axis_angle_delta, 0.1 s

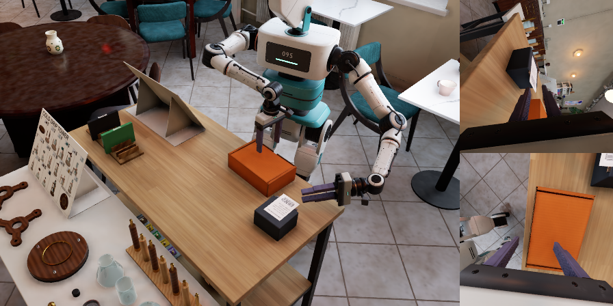R 404 57 914, 0 0 -100, 94 -33 0, 92. L 584 299 894, 56 -81 -17, 9 -14 99, 30. Base. Camera 1595 566 1943, -66 -39 -64, -51 86 1

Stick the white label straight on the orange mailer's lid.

right position: -0.1 0.0 0.0
left position: 0.2 0.0 -1.2; rotation: 0.81 -0.58 -0.07 0.3
base: 0.0 0.0 0.0
